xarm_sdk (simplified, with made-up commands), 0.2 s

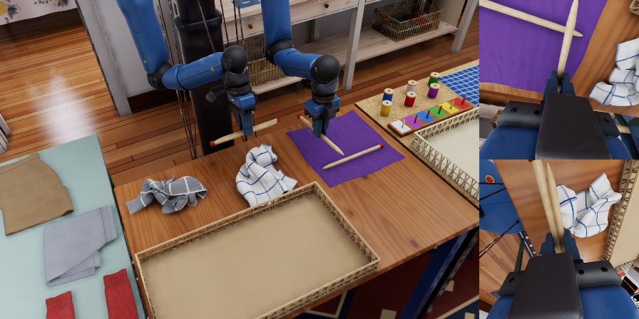R 370 -1 117, 26 0 -97, 96 11 26, 23. L 439 218 88, 1 -1 -100, 17 -99 1, 11. Base. Camera 1234 -269 872, -69 19 -70, 33 94 -7
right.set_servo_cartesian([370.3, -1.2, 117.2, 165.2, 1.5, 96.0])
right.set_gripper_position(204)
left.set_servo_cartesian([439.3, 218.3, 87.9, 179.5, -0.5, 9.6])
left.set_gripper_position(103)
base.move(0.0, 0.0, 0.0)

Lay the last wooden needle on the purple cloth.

right.set_servo_cartesian([370.4, -0.8, 117.0, 165.2, 1.6, 96.0])
right.set_gripper_position(160)
left.set_servo_cartesian([439.3, 218.8, 87.5, 179.4, -0.5, 9.6])
left.set_gripper_position(68)
base.move(-0.2, 8.6, 0.2)
